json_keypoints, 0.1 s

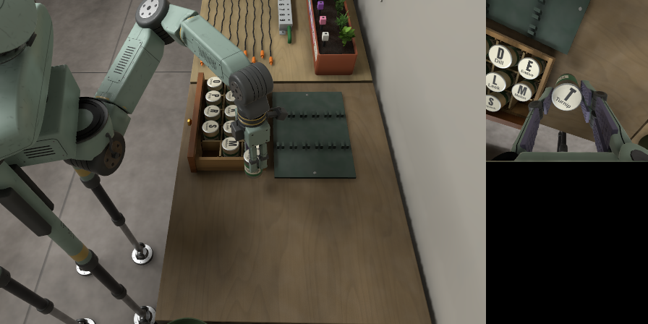R 602 -55 143, 1 0 -100, 20 -98 0, 46. Base. Camera 491 -619 930, 8 57 -82, 98 -19 -3
{"arm": {"points": [600.5, -54.8, 263.0, 595.0, -22.6, 142.9, 608.1, -87.7, 143.2]}, "base": [0.0, 0.0, 0.000]}

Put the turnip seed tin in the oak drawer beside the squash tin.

{"arm": {"points": [572.1, -21.8, 283.8, 564.8, 8.2, 163.7, 580.4, -52.6, 163.9]}, "base": [0.0, 0.1, 0.000]}
